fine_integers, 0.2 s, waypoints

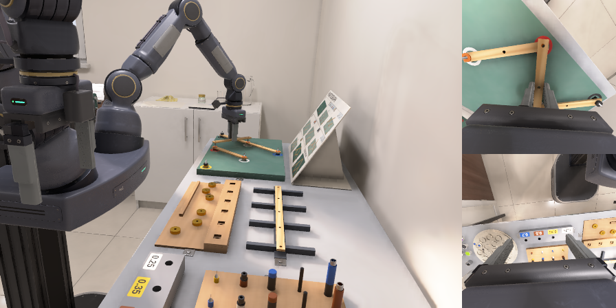R 268 -420 255, 0 0 -100, 0 100 0, 110. L 377 512 66, 0 0 -100, -64 77 0, 17. Base. Camera 543 -799 430, -12 94 -31, 99 14 4
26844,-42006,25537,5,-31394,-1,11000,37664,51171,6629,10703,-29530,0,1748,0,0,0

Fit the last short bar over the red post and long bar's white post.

26833,-41991,25547,5,-31401,-4,11000,37542,51265,6250,10701,-29527,6,0,13,-21,0
